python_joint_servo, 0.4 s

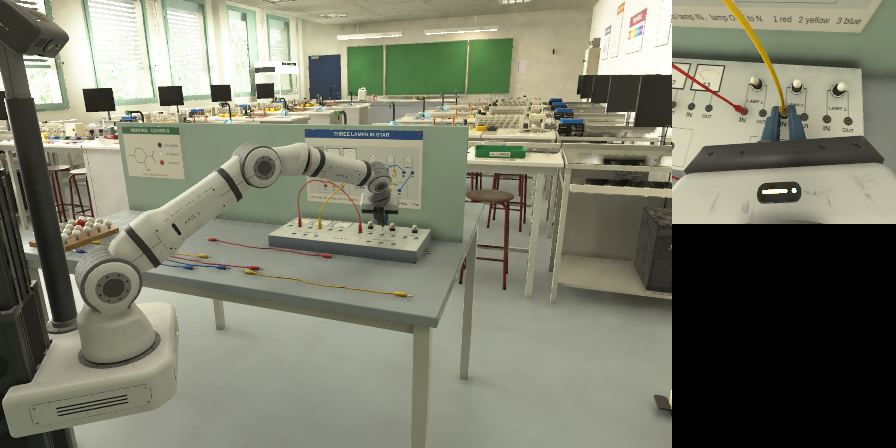R joints -17 55 52 37 47 -63, 812 340 92, 32 57 -76, 87 -49 0, 11. Torso joints 432. Base. Camera 260 -1012 525, 27 92 -29, 96 -29 -3
arm.servo_j([-0.304, 0.965, 0.916, 0.654, 0.823, -1.106])
arm.gripper.move(0.011)
torso.move(0.432)
base.move(0.000, 0.000, 0.000)

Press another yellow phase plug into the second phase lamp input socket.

arm.servo_j([-0.304, 0.968, 0.917, 0.654, 0.821, -1.106])
arm.gripper.move(0.000)
